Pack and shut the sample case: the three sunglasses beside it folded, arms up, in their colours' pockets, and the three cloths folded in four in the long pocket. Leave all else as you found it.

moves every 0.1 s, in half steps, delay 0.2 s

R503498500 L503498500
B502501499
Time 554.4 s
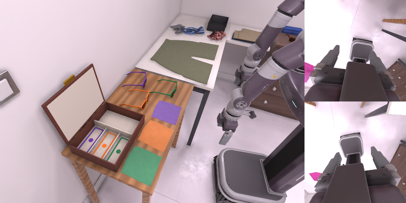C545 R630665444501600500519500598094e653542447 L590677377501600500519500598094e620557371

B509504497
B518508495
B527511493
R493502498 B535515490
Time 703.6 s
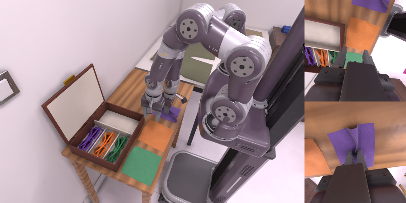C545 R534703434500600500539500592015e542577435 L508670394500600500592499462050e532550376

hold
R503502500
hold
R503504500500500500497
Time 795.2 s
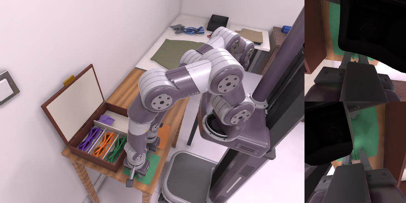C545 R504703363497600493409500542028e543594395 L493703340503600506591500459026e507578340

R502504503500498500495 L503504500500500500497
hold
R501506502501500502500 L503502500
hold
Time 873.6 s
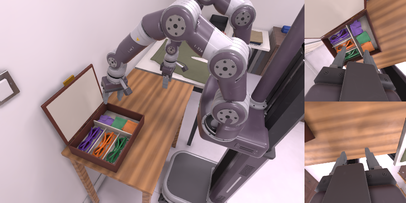C545 R531668455500600500539500592059e557547449 L462647400479598507587515546055e522546373

L480450493496530515497
L480454493496528515500
L478458494498528514500
L478462497498528514500
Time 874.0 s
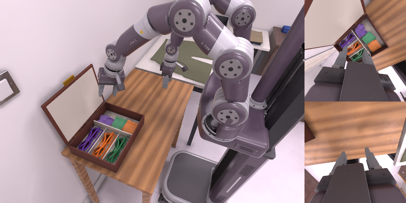C545 R531668455500600500539500592059e557547449 L458637398471595509593525526048e526541370

L476464498496528515496
L472466499495528516500
L463466500493526518500
L448466504492524519500
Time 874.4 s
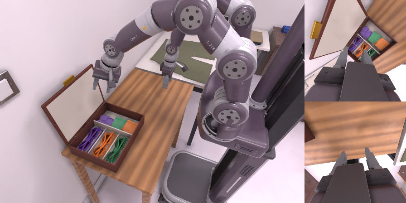C545 R531668455500600500539500592059e557547449 L453629398464592514593535506044e528539367

L434468509492524519497
L424470515493524520500
L420476520493522520500
L432484519493518518500
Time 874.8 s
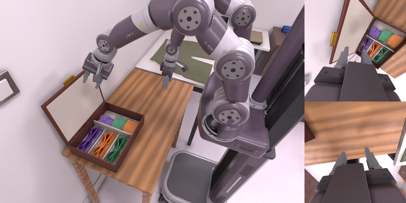C545 R531668455500600500539500592059e557547449 L442623398456588516587546486041e525540367

L451490514495512514500
L476494508499506508500
hold
hold
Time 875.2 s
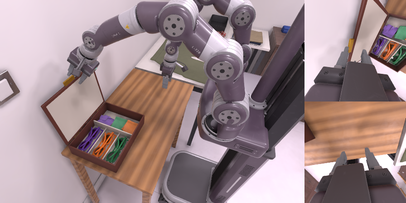C545 R531668455500600500539500592059e557547449 L428619402448584519579555472041e518545369

hold
L500498500
hold
L500498500500500500497
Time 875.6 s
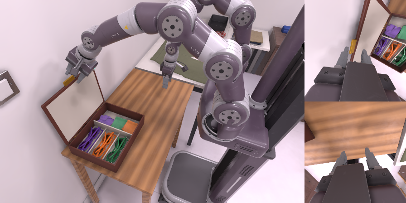C545 R531668455500600500539500592059e557547449 L427619402447583519578556472041e518545369

L500500500
L497504502
L495506504
L495506504
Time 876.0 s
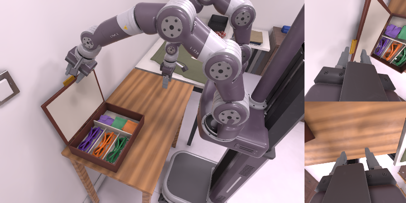C545 R531668455500600500539500592059e557547449 L426619402447583519578556472038e517546369

L494506502500500500495
L494506502
L495506504
L495506504
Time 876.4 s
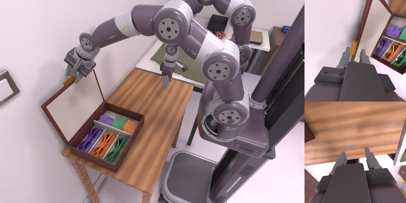C545 R531668455500600500539500592059e557547449 L425621403448583519578556472033e516547370

L495506504
L496508501
L496508501
L497508502
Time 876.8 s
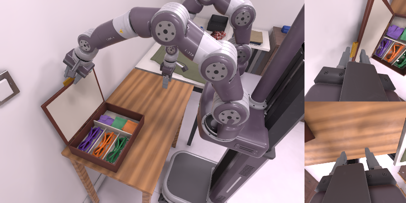C545 R531668455500600500539500592059e557547449 L423623404448583519578556472033e514549371

L497506502
L497508502
L497508502
L497508502
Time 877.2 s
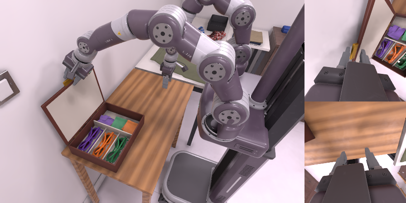C545 R531668455500600500539500592059e557547449 L422625404448583519578556472033e513551371

L497506502
L498506501
L500504500
hold
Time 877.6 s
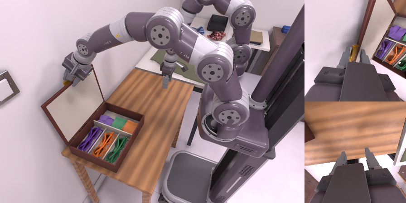C545 R531668455500600500539500592059e557547449 L421627405448583519578556472033e511552372

hold
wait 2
L506498498
L509498496498502501497
L512498496
